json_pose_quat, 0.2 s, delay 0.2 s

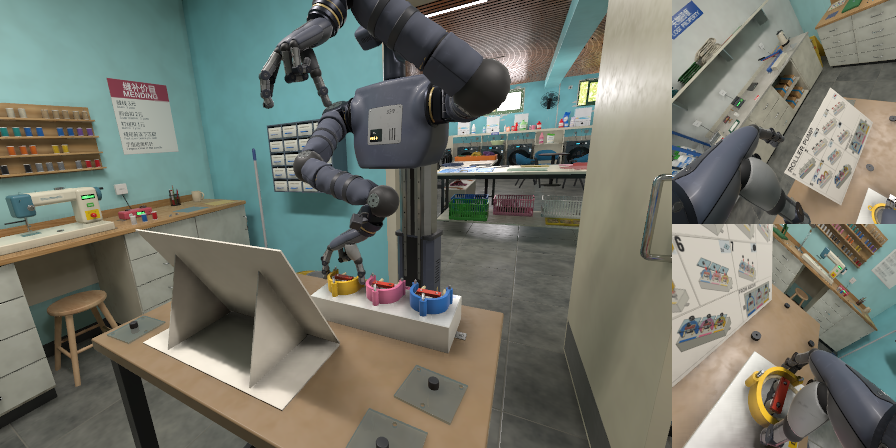R 444 73 92, 2 0 -100, 18 -98 0, 86, tips 15 -4 124, 24 97 126, 6 98 125, -10 41 60, -22 40 54. L 572 101 501, 0 0 -100, -94 34 0, 96, tips 15 12 123, 23 -106 124, 6 -106 125, -10 -40 66, -21 -39 59. Base. Camera 994 553 415, -72 -65 -25, -65 75 -7
{"right": {"position": [0.444, 0.073, 0.092], "rotation": [0.001, 0.996, 0.091, 0.008], "gripper": 0.086, "thumb": [0.015, -0.004, 0.124], "index": [0.024, 0.097, 0.126], "middle": [0.006, 0.098, 0.125], "ring": [-0.010, 0.041, 0.060], "little": [-0.022, 0.040, 0.054]}, "left": {"position": [0.572, 0.101, 0.501], "rotation": [0.001, 0.573, -0.820, -0.002], "gripper": 0.096, "thumb": [0.015, 0.012, 0.123], "index": [0.023, -0.106, 0.124], "middle": [0.006, -0.106, 0.125], "ring": [-0.010, -0.040, 0.066], "little": [-0.021, -0.039, 0.059]}, "base": [0.000, 0.000, 0.000]}

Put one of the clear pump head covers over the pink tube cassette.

{"right": {"position": [0.446, 0.070, 0.113], "rotation": [0.002, 0.994, 0.106, 0.008], "gripper": 0.088, "middle": [0.006, 0.097, 0.125], "ring": [-0.010, 0.040, 0.064], "little": [-0.021, 0.039, 0.060]}, "left": {"position": [0.571, 0.113, 0.489], "rotation": [0.001, 0.571, -0.821, -0.002], "gripper": 0.076, "thumb": [0.015, -0.003, 0.124], "index": [0.023, -0.090, 0.125], "middle": [0.006, -0.094, 0.126]}}
